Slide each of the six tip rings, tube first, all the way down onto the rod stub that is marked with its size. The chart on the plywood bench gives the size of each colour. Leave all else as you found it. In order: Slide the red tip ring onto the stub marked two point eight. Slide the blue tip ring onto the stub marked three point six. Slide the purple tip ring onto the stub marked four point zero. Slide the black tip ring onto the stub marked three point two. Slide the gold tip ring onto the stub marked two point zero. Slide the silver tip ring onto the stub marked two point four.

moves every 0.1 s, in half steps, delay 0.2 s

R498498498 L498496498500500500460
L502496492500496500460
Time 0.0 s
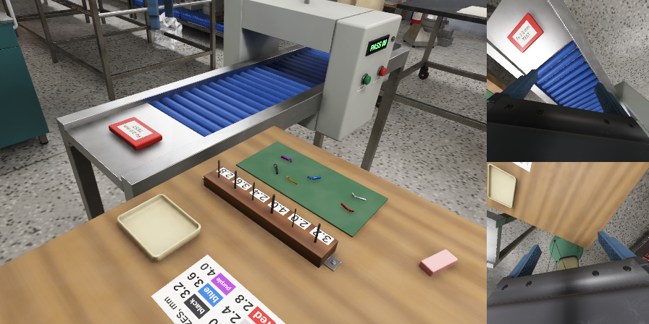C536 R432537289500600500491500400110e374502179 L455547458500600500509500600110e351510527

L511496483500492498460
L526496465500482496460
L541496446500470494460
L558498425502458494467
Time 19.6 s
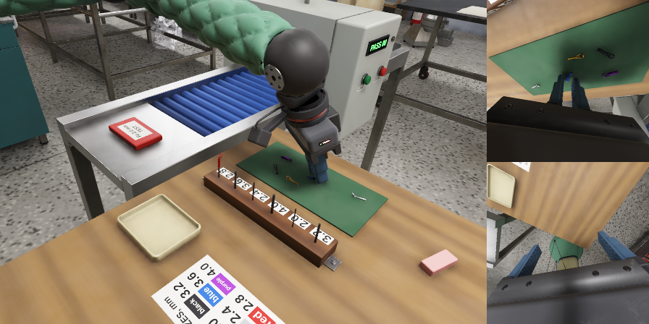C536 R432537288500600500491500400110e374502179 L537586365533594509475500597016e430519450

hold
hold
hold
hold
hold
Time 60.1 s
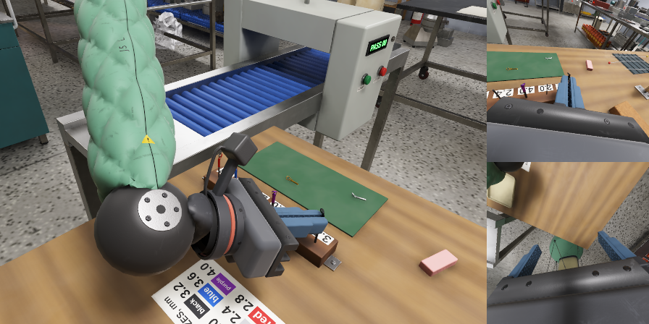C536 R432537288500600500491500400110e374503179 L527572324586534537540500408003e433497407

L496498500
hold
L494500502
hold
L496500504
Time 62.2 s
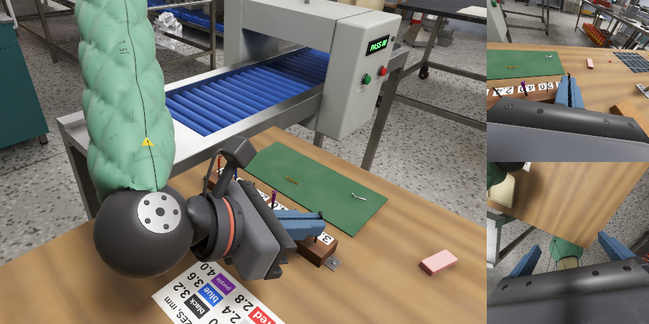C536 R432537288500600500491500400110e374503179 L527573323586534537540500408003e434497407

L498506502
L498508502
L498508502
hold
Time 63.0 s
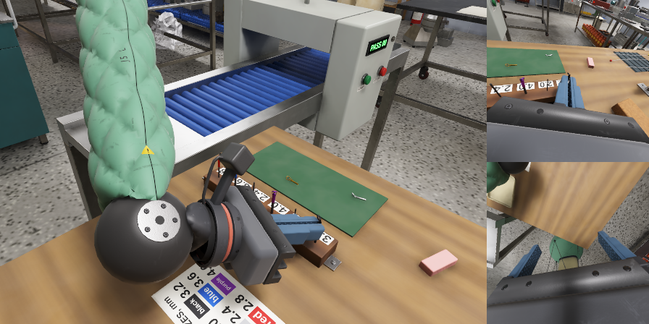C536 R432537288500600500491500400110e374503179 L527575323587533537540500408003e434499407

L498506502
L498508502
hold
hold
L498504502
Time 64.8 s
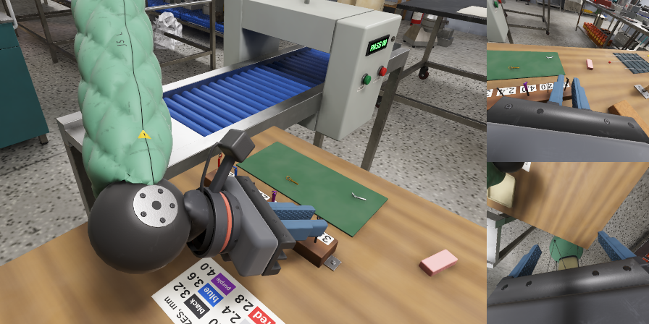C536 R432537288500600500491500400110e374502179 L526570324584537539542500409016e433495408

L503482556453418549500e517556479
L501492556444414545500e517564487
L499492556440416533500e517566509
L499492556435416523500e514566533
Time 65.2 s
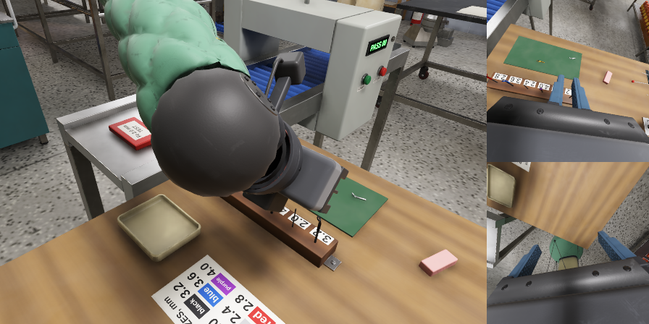C536 R432537288500600500491500400110e374502179 L526561332547568557578498438016e434498407

L499492558431416512500e510560566
L501494558432418504500e501556590
L501500560434418494500e492556617
R498498502 L503512558437420483500
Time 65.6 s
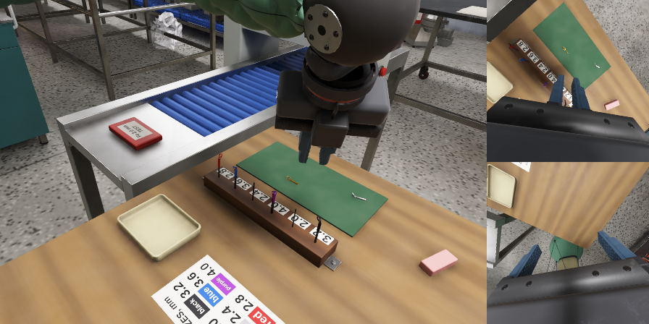C536 R432537288500600500491500400110e374502179 L526560343503595532600499494016e436509418

L501532554443426475500
L501550548450432473500
L498568536465450478500e469568596
L497574522477468483500e481554555
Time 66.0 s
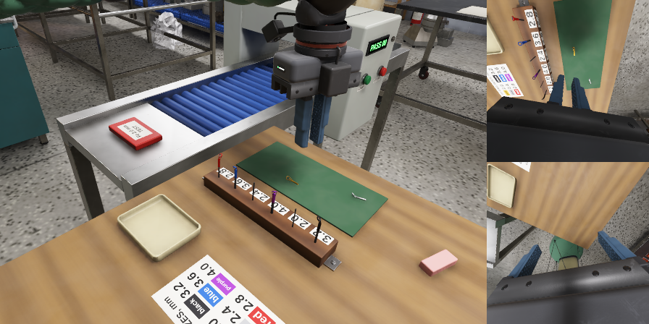C536 R432537288500600500491500400110e374503179 L527563354507599490587499549016e431519448

R498498498e506504504 L499570510489484491500
L498554502
L498530498500500498500
L496520500
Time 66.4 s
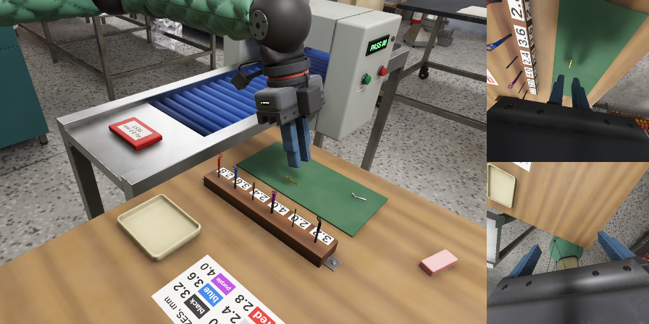C536 R432538289500600500491500400110e374503179 L527578360524594476570500571016e425529464

R498496502 L498504500
L498498500
hold
hold
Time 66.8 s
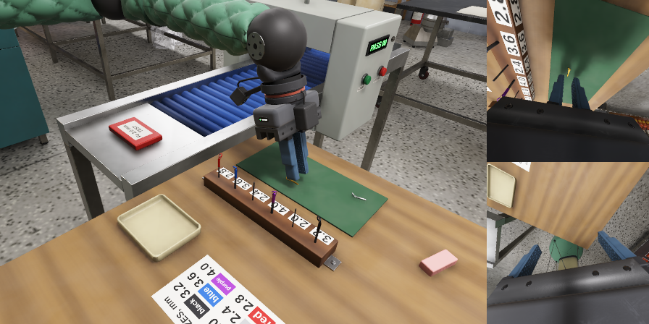C536 R432537288500600500491500400110e374502179 L527583360524594476570500571016e425531464

hold
hold
L498496498
hold
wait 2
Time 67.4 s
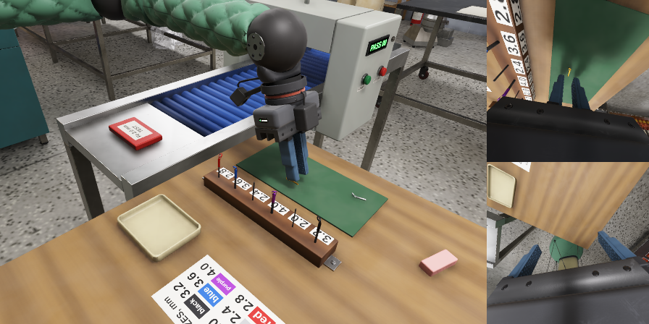C536 R432537288500600500491500400110e374502179 L527583360524594476571500571016e425532464

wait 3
L496500502
L494506504
L494510504
L496508504
L498506502
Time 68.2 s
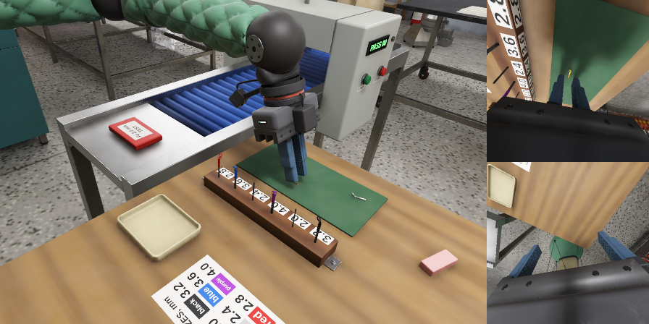C536 R432537288500600500491500400110e374502179 L526584360524594476571500571016e425532465

L498506502
hold
L498500500
L498498500498500500484
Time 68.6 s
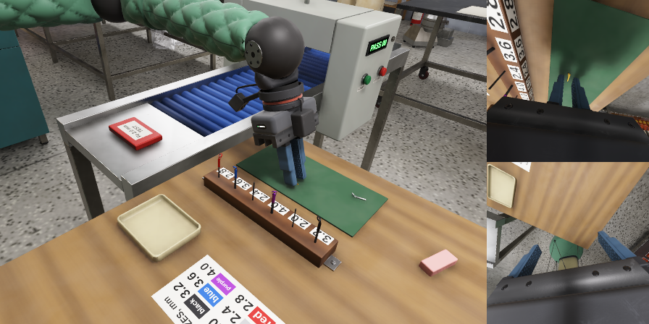C536 R432537288500600500491500400110e374502179 L526586360524594476571500571016e424533465

hold
hold
hold
hold
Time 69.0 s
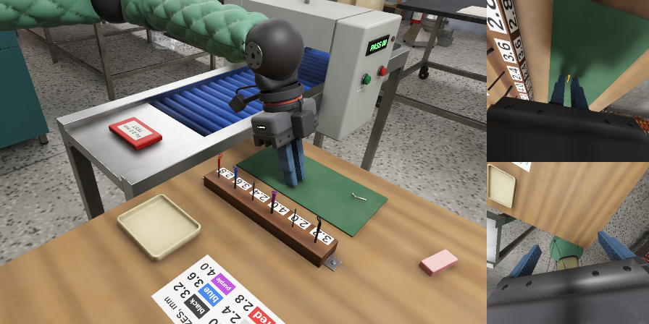C536 R432537288500600500491500400110e374502179 L526586360524594475570500571003e424534465

hold
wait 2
L498482500
L498462500
L498432500502502500500
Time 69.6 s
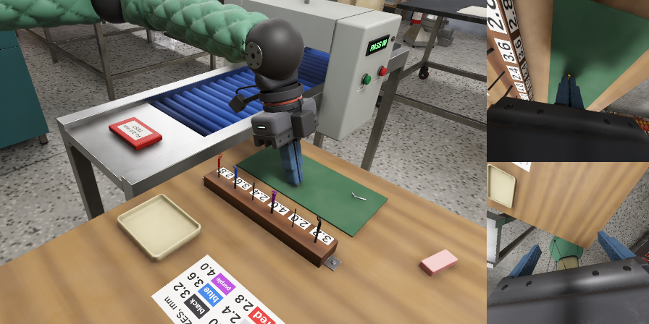C536 R432537288500600500491500400110e374502179 L526586360524594475571500571002e424534465

L496408498506506504500
L495398484517524513500e528450432
L492406468531544524500e544438385
L488442455548560529500e550444349
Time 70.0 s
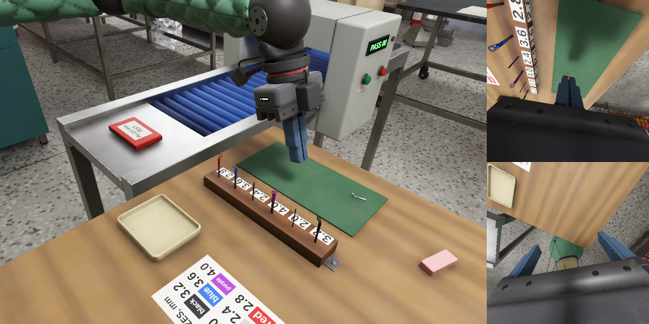C536 R432537289500600500491500400110e374502179 L526572360522595477573500568002e425529464

R498500498 L485474451558570527500e549454329
L485496451565574521500e539460328
L486500455569574512500e526462340
L482500455570576504500e515464361
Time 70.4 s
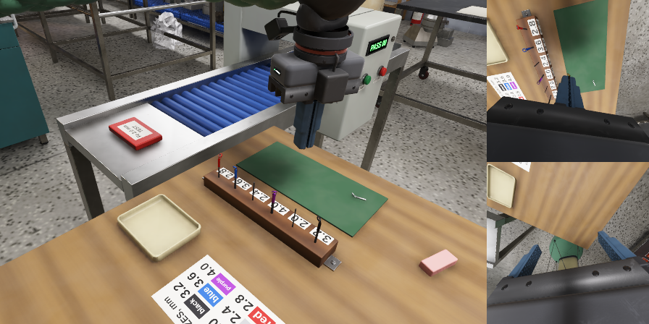C536 R432537288500600500491500400110e374502179 L524562351498600506595500531002e433516440

R496496504 L484500461570574496500e506468386
L486502461569576486500e499466410
L488504461565574477500e494464434
L490506460560574469500e491462452
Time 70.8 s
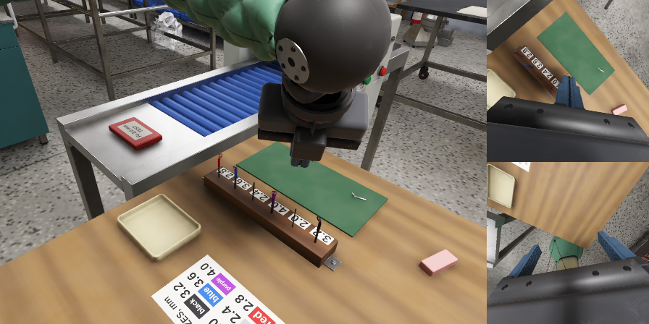C536 R432537288500600500491500400110e374502179 L522563342512585551598499478002e436506415

L492510464554570465500e490466468
L492514470542560466500e495478474
L495518476530548470500
L497522484519534477500
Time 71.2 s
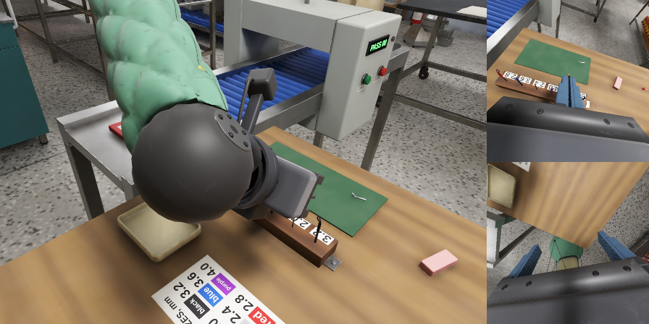C536 R432537288500600500491500400110e374502179 L520565334558552563574500432002e433496407

L497522490511522485500
L498518494506512492500
L496512498
hold
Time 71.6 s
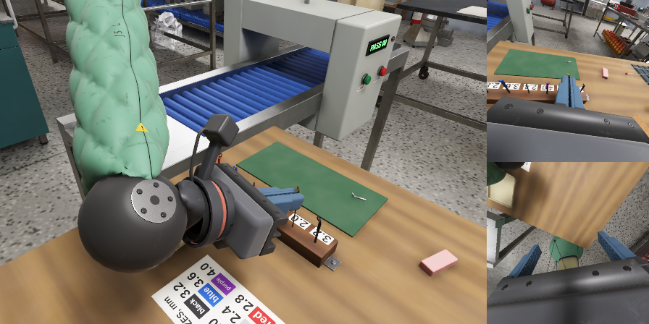C536 R432537288500600500491500400110e374502179 L520569330577535553557500418002e432493406

hold
hold
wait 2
L498498504
hold
